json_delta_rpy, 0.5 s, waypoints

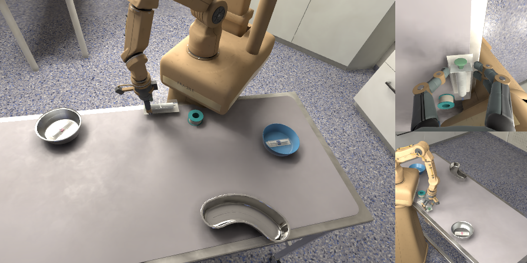R 284 -69 849, -17 4 -98, -71 -70 10, 40, tips 0 -27 122, 10 27 123, -10 27 123. Camera 749 339 1529, -55 -24 -80, -52 85 11

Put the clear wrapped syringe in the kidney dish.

{"arm": {"position": {"x": 65.9, "y": 64.6, "z": 60.0}, "rotation": {"roll": -2.9, "pitch": 0.4, "yaw": 19.9}, "grip": 0.24, "thumb": {"thumb_x": 0.0, "thumb_y": 19.2, "thumb_z": -5.8}, "index": {"index_x": 0.0, "index_y": -15.0, "index_z": -3.7}, "middle": {"middle_x": 0.0, "middle_y": -14.5, "middle_z": -3.3}}}
